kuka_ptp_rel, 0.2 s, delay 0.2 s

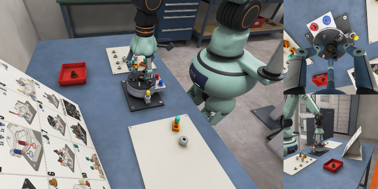R joints -10 17 119 -2 37 -24, 402 69 111, 0 0 -100, 82 58 0, 43, tips 0 -29 147, 26 14 147, -25 15 146. Torso joints 298. Base. Camera 565 538 453, -25 -69 -68, -95 30 4

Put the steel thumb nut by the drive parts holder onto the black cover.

PTP_REL {A1 -7.06, A2 0.72, A3 -1.10, A4 -0.71, A5 0.84, A6 -4.34}
GRIP(42.7)
